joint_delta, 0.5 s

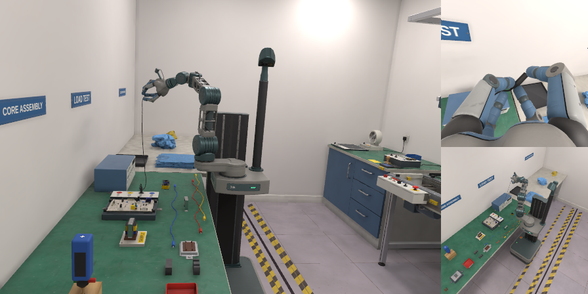R joints 86 73 -13 91 -50 32 130, -217 -515 529, -37 -83 -41, -70 54 -46, 2, tips 0 -12 158, 44 0 158, 0 10 157, -33 0 158. Torso joints 575. Base. Camera 1808 -324 607, -97 14 -18, 13 99 6

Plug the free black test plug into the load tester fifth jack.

R479554495661508420364498t500507497i499500500m500493496r500500500
